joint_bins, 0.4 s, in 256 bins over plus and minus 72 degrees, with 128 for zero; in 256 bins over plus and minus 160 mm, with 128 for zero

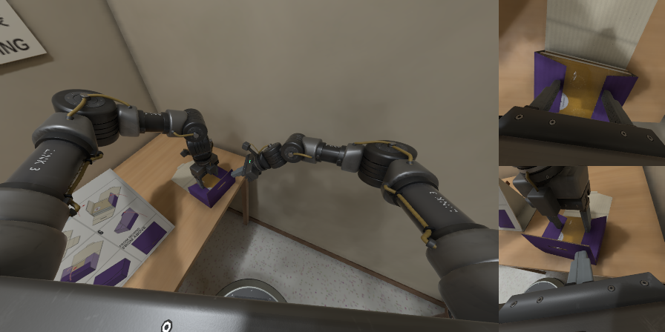R joints 74 13 -97 79 -31 7 -111, 560 101 908, 5 76 -64, 100 -8 -3, 0. L joints 91 24 -115 88 -66 1 34, 552 216 871, 0 1 -100, 86 -50 0, 79. Torso joints 771. Camera 127 5 1464, 66 5 -75, 7 -100 0

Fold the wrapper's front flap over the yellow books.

130 115 121 98 127 159 112 1 128 128 128 128 128 128 128 183 128
